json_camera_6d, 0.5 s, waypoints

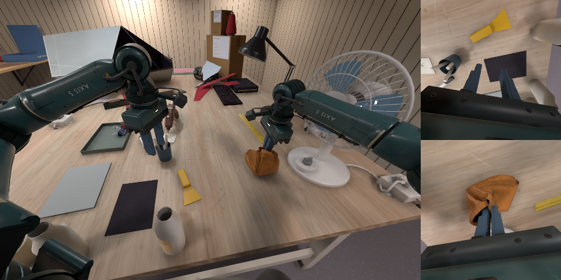R 200 29 548, -2 73 69, -14 -68 72, 5. L -149 16 427, 0 81 59, -27 57 -78, 36. Base. Head 20 36. Camera 1203, 0 -81 -59
{"right": {"position": [0.200, 0.029, 0.548], "rotation": [-0.990, 0.080, -0.115, -0.138, -0.682, 0.718], "gripper": 0.005}, "left": {"position": [-0.149, 0.016, 0.427], "rotation": [0.964, 0.156, -0.217, -0.267, 0.565, -0.780], "gripper": 0.036}, "base": [0.000, 0.000, 0.000], "head": [0.350, 0.627]}

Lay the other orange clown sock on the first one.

{"right": {"position": [0.195, 0.039, 0.614], "rotation": [-0.996, 0.046, -0.075, -0.081, -0.823, 0.562], "gripper": 0.006}, "left": {"position": [-0.149, 0.016, 0.427], "rotation": [0.964, 0.155, -0.217, -0.267, 0.565, -0.781], "gripper": 0.036}, "base": [0.000, 0.000, 0.000], "head": [0.349, 0.627]}
